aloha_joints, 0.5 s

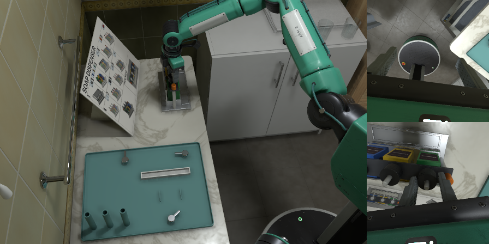R joints 34 119 -67 89 116 -63 160, 260 -805 162, 0 -1 -100, 18 98 -1, 38. L joints 104 13 -80 83 -78 104 -107, 579 -18 360, 0 0 -100, 0 -100 0, 110. Torso joints 637. Base. Camera 793 47 1175, -34 -50 -79, -83 56 0
[1.812, 0.230, -1.396, 1.456, -1.358, 1.821, -1.867, 1.00, 0.592, 2.074, -1.166, 1.545, 2.031, -1.106, 2.786, 0.34, 0.637, 0.000, 0.000, 0.000]

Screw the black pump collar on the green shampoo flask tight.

[1.812, 0.230, -1.396, 1.456, -1.358, 1.821, -1.867, 1.00, 0.737, 2.040, -1.211, 1.541, 1.948, -1.192, 1.701, 0.35, 0.637, 0.000, 0.000, 0.000]
